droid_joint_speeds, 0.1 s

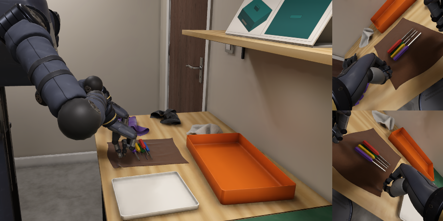R joints 39 48 -90 131 7 -78 81, 342 -119 46, -7 -1 -100, 98 17 -7, 0, tips 14 37 124, 19 48 125, 6 44 69, -10 41 60, -22 40 55. L joints -9 19 -40 130 -11 -84 37, 336 86 46, -6 1 -100, -99 11 6, 0, tips 14 -43 124, 22 -52 125, 4 -50 125, -13 -51 122, -27 -53 109. Torso joints 773. Base. Camera 265 -1173 520, 20 94 -28, 98 -20 2

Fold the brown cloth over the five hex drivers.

[-0.03, -0.01, -0.01, -0.02, -0.03, 0.01, 0.01, 1.00, -0.004, -0.050, 0.005, -0.005, 0.055, 0.010, 0.000, 0.000, 0.000, 0.000, -0.001, 0.018, -0.002, 0.000, 0.010, -0.02, 0.01, 0.00, 0.00, -0.01, 0.02, 0.01, 0.99, -0.002, 0.066, 0.017, 0.001, -0.054, 0.012, 0.000, -0.052, 0.006, 0.000, -0.045, 0.000, -0.005, -0.035, 0.000, 0.000, 0.000, 0.000, 0.00]
